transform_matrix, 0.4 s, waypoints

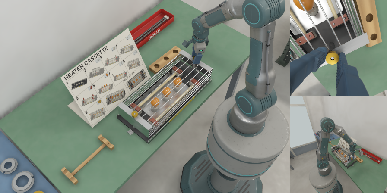R 426 -114 130, 10 -8 -99, 74 -67 12, 28. Base. Camera -171 858 1347, 41 -41 -82, -72 -69 -2
matrix: 0.670 0.736 0.097 0.426 0.742 -0.666 -0.079 -0.114 0.006 0.124 -0.992 0.130; gripper: 0.028
base: 0.000 0.000 0.000

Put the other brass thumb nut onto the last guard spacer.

matrix: 0.999 0.052 0.010 0.415 0.053 -0.992 -0.118 -0.119 0.004 0.118 -0.993 0.129; gripper: 0.019
